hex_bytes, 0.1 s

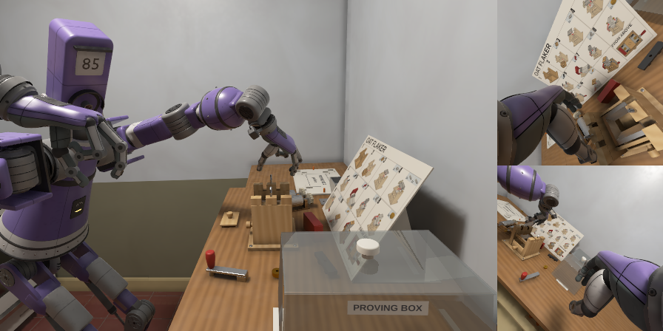R -243 117 455, 21 98 3, 97 -22 14, 38, tips 15 20 124, 24 73 125, 6 73 125, -10 41 66. L 69 233 848, -21 88 43, -98 -18 -13, 83, tips 15 2 124, 24 -96 125, 6 -95 125, -10 -40 66. Base. Camera 437, -1 25 97, 100 6 0

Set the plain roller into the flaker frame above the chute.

80080080080080080099E8008008008008008008008008008008008008008008008008008002388008008008008008008008008008008008008C781C896
